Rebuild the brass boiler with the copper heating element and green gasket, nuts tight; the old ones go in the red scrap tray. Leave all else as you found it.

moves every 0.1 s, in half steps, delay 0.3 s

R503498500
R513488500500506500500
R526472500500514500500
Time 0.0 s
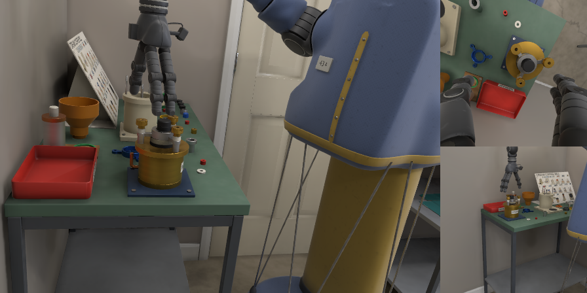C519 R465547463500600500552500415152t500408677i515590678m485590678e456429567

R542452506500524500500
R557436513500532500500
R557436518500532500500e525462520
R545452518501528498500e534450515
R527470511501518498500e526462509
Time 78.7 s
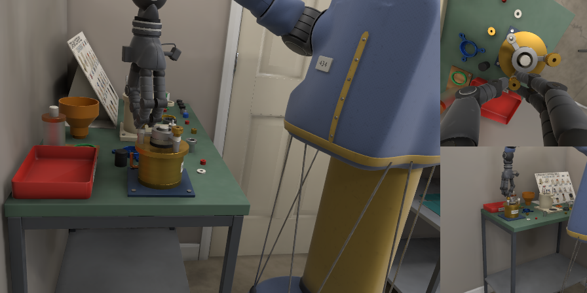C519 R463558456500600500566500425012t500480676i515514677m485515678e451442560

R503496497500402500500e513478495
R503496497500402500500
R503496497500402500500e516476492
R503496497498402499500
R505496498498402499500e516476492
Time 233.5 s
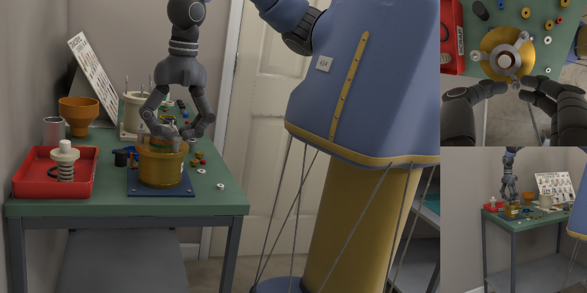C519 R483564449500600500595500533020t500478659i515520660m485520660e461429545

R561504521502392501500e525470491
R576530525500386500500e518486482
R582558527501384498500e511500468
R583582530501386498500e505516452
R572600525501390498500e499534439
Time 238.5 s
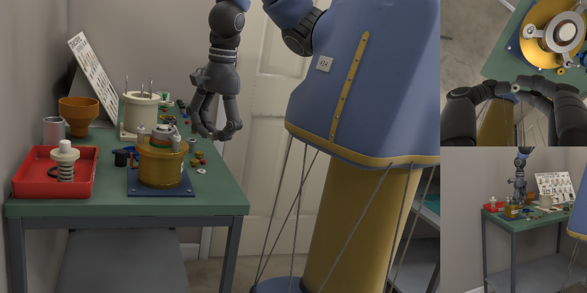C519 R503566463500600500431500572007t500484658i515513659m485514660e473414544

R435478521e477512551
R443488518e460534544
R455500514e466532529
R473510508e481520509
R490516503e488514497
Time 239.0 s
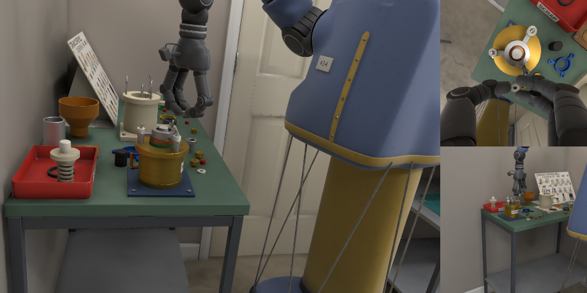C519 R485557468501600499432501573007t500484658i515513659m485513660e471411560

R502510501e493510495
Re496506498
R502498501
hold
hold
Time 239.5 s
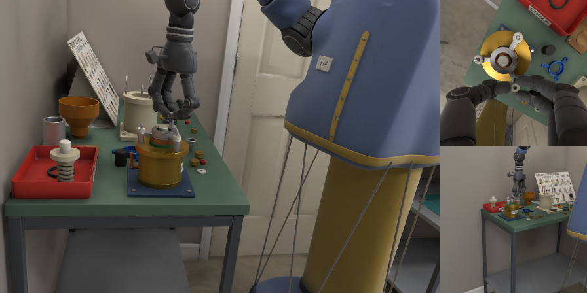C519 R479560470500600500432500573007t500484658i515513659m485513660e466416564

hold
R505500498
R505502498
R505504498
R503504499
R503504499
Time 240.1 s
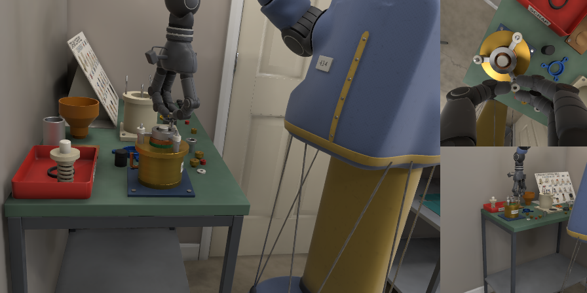C519 R479560470500600500432500573007t500484658i515513659m485513660e466416564

R503504499
R503504499
R503506499
R503512499
R504518502
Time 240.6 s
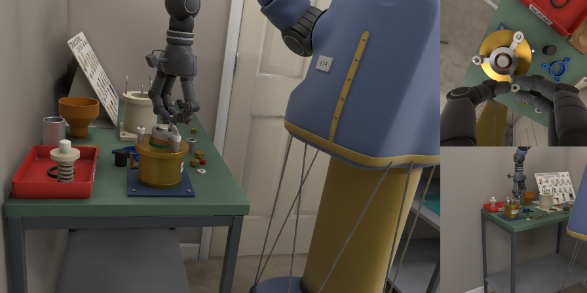C519 R480561470500600500432500573007t500484658i515513659m485513660e465417563

R504516502e486520497
R503508499e482526501
R503504499e479528504
R503502499e479528504
Re486520503
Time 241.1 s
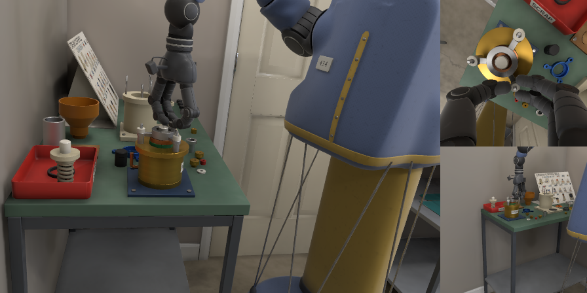C519 R480566470500600500432500573007t500484658i515513659m485513660e464420561

hold
hold
hold
hold
Rt500499500m500499500
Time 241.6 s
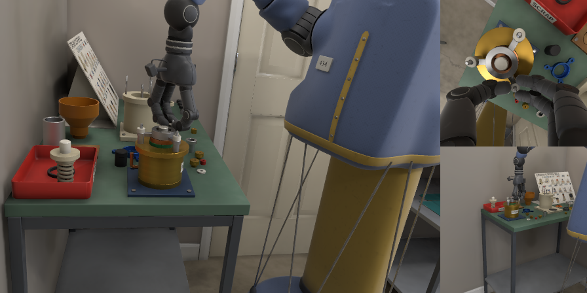C519 R479566470500600500432500573007t500484658i515513659m485513660e460424562

Rt500498500i500502500m500502500
Rt500497500i500503500m500503500
Rt500496500i500505500m500505500
Rt500496500i500506500m500506500
hold
Ri500503501
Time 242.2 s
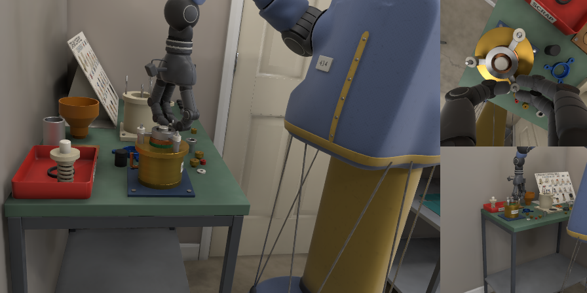C519 R479566470500600500432500573010t500482658i515514659m485514660e460424562

hold
hold
R503490499
R503478499
R504470500
R504466500
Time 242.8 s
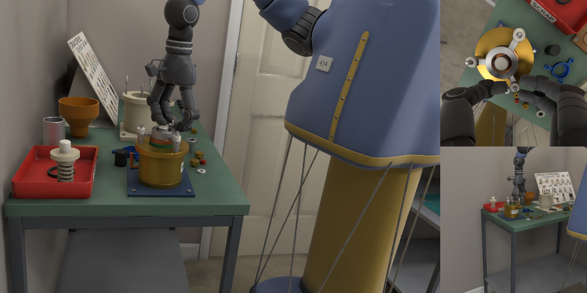C519 R479566470500600500432500573020t500478658i515520660m485520660e460424562

R503466499
R503466499
R503474499
R503486499
hold
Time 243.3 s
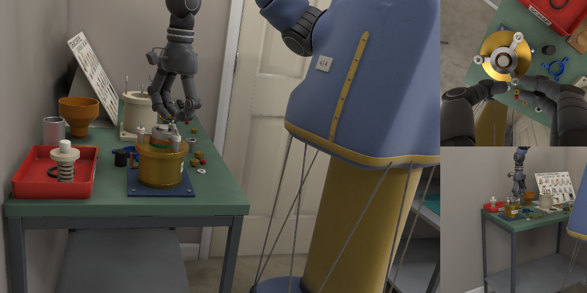C519 R480559470500600500432500573020t500478658i515520660m485520660e462421565

R503498499
hold
Rt500497504i500503503m500503503
Rt500483514i500517513m500517513
Rt500461520i500543520m500543520
Rt500440515i500557515m500557515
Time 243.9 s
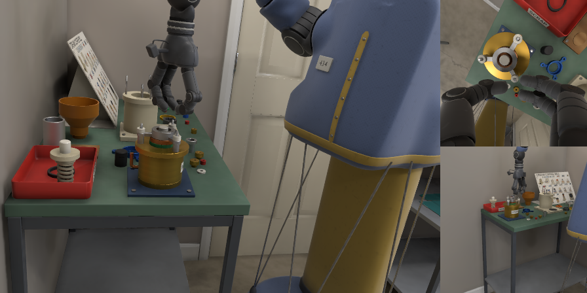C519 R479556470500600500432500573020t500478658i515520660m485520660e463419566

Rt500453506i500550504m500550504
Rt500471498
Rt500487496i500513497m500513497
hold
hold
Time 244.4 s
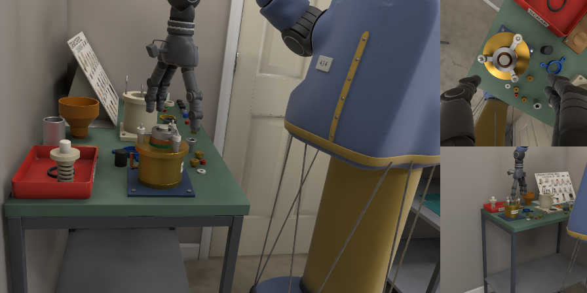C519 R480556470500600500432500573143t500417680i515582680m485582680e463419566

R507484505500488500500t500508500i500491500m500492500
R513472512500474500500t500513500i500488500m500488500
R519476521499470502500t500512500i500489500m500489500e516478519
R524486527499472502500t500509499i500490499m500490499
R525496528500474500500t500506500i500489500m500489500
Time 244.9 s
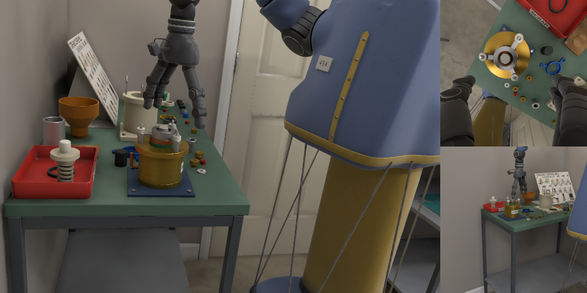C519 R480554471500600500427500569148t500414677i515584679m485585679e464419567

R525502530501476498500t500505500i500489500m500489500
R525506530503480499500t500506500i500488500m500488500
R525508528502480501500t500507500i500489500m500489500
R526512526500480500500t500508500i500489500m500489500
R524512527500482500500t500508500i500488500m500488500
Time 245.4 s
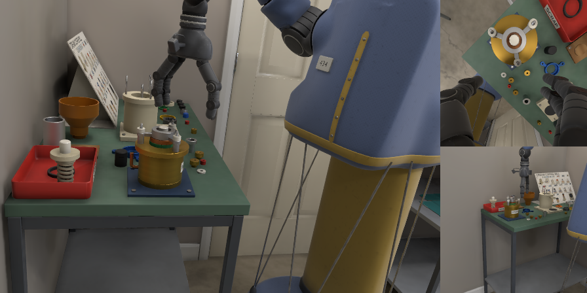C519 R486553478500600500413500548117t500427677i515567678m485567678e466415573

R521516528500480500500t500509500i500488500m500488500
R522518526500478500500t500509500i500488500m500488500e496504509
R521522522500478500500t500509500i500488500m500488500
R520522519500476500500t500509500i500488500m500488500
R515528515501476498500t500509500i500488500m500488500
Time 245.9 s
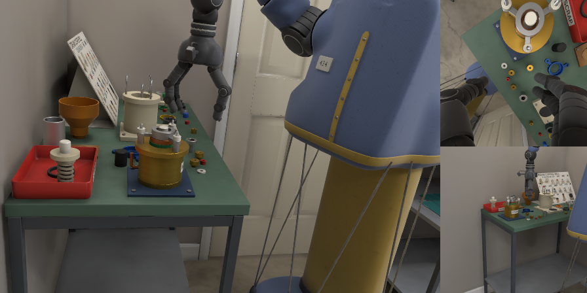C519 R491557486500600500405500531087t500439677i515549678m485549678e466415576

R510532508501480498500t500511500i500488500m500488500
R506534502500490500500t500512500i500488500m500488500
R503536499t500512500i500494500m500494500e487522479
R503536499t500512500i500495500m500495500
R503536499t500513500
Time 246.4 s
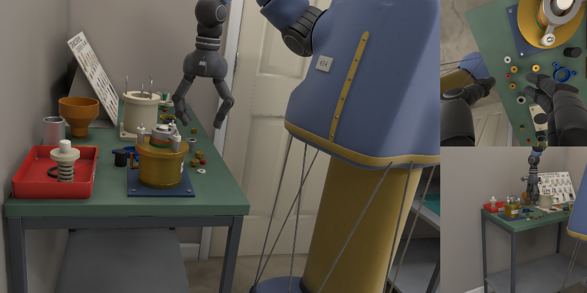C519 R495565490500600500401500512054t500454677i515531678m485531678e463418576

R504536502t500502499m500497499e469546492
R502536501t500503499i500496499m500496499e460562497
R503536499i500499500m500499500e466558494
R503536499t500506499i500498499m500498499
R504534500t500506499i500498499m500498499
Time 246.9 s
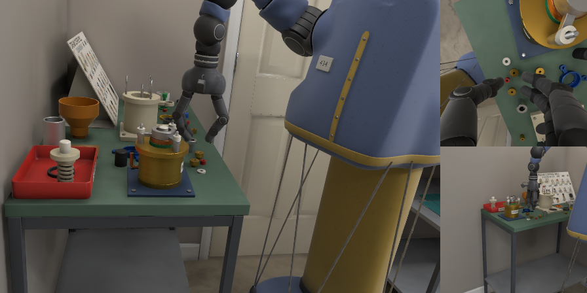C519 R495576490500600500401500511033t500469677i515524678m485524678e459425571

R504530500
R503518499t500498501i500502501m500502501
Rt500501500i500500501m500500501
Rt500500501i500503501m500503501
hold
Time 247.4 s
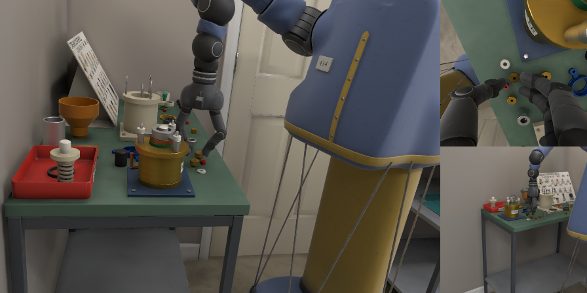C519 R495585490500600500401500511024t500475675i515521677m485521677e453436567

hold
hold
R503508499
R504520500
R504526500
R503526499
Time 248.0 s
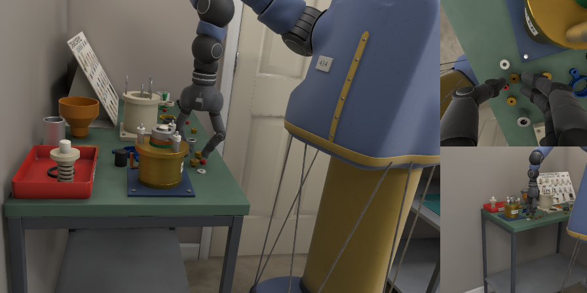C519 R495585490500600500401500511028t500474676i515524678m485524678e452436567

R503520499
R503514499
hold
hold
hold
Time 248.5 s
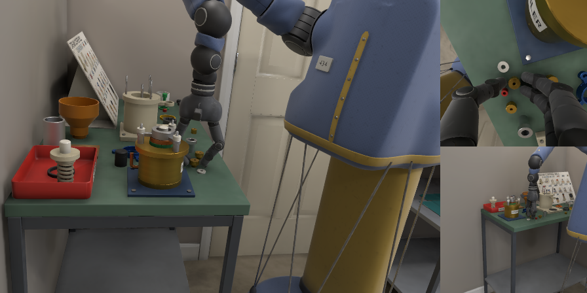C519 R495592490500600500401500512028t500474676i515525678m485525678e450441564

hold
Rt500505500i500495500m500495500
hold
Rt500505500i500495500m500495500
Rt500505500i500495500m500495500
Rt500505500i500495500m500495500
Rt500499500i500494500m500499500
